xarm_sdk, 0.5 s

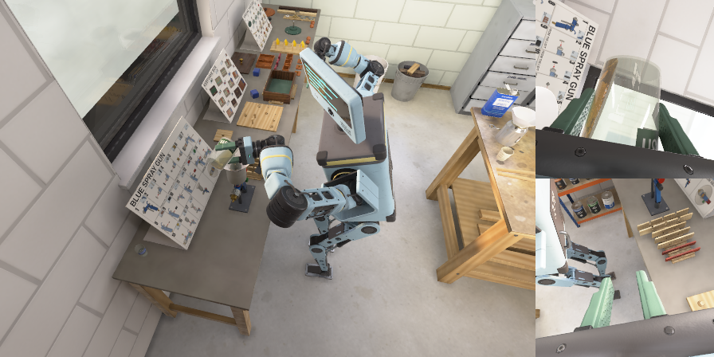R 262 -410 1165, 9 73 -67, 99 -11 1, 30. L 537 235 1270, 94 34 -7, 3 11 99, 74. Base. Camera 218 911 2079, 12 -59 -79, -98 -21 1
right.set_servo_cartesian([262.0, -409.8, 1165.3, 179.3, -47.6, 83.9])
right.set_gripper_position(231)
left.set_servo_cartesian([536.7, 235.3, 1270.5, 93.9, 5.3, 110.1])
left.set_gripper_position(572)
base.move(0.0, 0.0, 0.0)

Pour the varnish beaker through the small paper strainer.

right.set_servo_cartesian([262.0, -409.7, 1165.3, 179.3, -47.6, 83.9])
left.set_servo_cartesian([535.6, 231.5, 1271.7, 91.1, 2.1, 110.0])
left.set_gripper_position(530)
base.move(0.1, -0.1, 0.0)
